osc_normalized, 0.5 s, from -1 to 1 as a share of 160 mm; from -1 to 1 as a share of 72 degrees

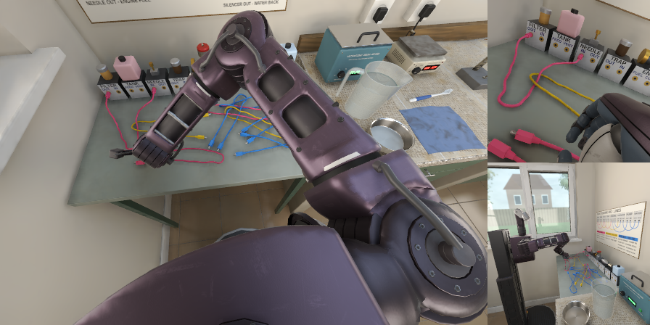R 477 141 49, 11 35 -93, 97 -25 2, 3, tips 14 28 91, 15 51 91, 5 36 63, -8 34 55, -18 33 50. Base. Head -19 62. Camera 112 -22 523, 44 -15 -88, -33 -94 0

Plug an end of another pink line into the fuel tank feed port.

[0.132, 0.127, -0.041, 0.024, 0.009, 0.135, 0.92, 0.000, 0.000, 0.000, 0.000, 0.000, 0.000, 0.000, 0.000, 0.000, 0.000, 0.000, 0.000, 0.000, 0.000, 0.000, 0.000, 0.000, 0.000, 0.000, 0.000]
